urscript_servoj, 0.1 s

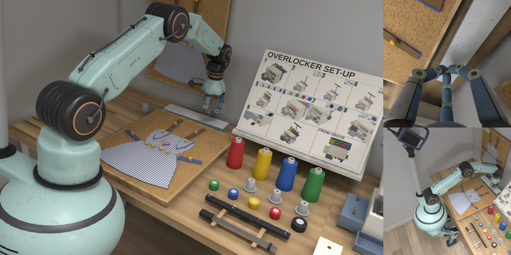R joints 6 50 63 2 59 -5, 620 -65 47, -1 1 -100, 100 -3 -1, 5, tips 0 -10 146, 10 6 146, -9 5 146. Torso joints 262. Base. Camera -525 -574 668, 78 40 -49, 50 -86 9
servoj([0.1037, 0.8743, 1.0978, 0.0262, 1.0268, -0.0906])
rq_move(246)
set_thumb([0.000, -0.010, 0.146])
set_index([0.010, 0.006, 0.146])
set_middle([-0.009, 0.005, 0.146])
set_torso([0.262])
set_base([0.000, 0.000, 0.0000])

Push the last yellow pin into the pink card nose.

servoj([0.1031, 0.8534, 1.1309, 0.0263, 1.0146, -0.0904])
rq_move(255)
set_thumb([0.000, -0.005, 0.143])
set_index([0.003, 0.002, 0.142])
set_middle([-0.001, 0.001, 0.142])
